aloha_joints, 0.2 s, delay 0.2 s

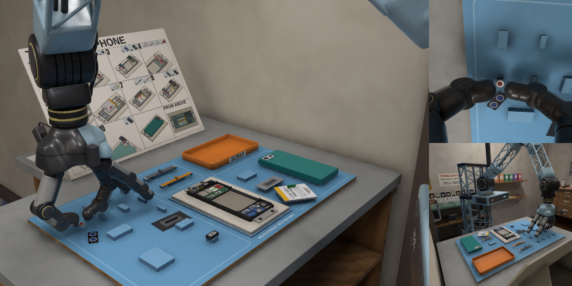R joints -8 43 -28 107 32 39 71, 686 -150 888, 0 1 -100, -36 -93 0, 9, tips 0 -17 158, 30 123 159, 0 15 160, -30 125 157. Torso joints 527. Camera 226 430 1308, 33 -87 -37, -94 -35 0
[-0.138, 0.754, -0.495, 1.860, 0.557, 0.673, 1.247, 0.06, 0.000, -0.017, 0.158, 0.030, 0.123, 0.159, 0.000, 0.015, 0.160, -0.030, 0.125, 0.157, 0.527]

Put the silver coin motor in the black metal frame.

[-0.133, 0.757, -0.488, 1.862, 0.563, 0.663, 1.241, 0.04, 0.000, -0.015, 0.158, 0.030, 0.125, 0.157, 0.000, 0.013, 0.160, -0.030, 0.125, 0.156, 0.527]
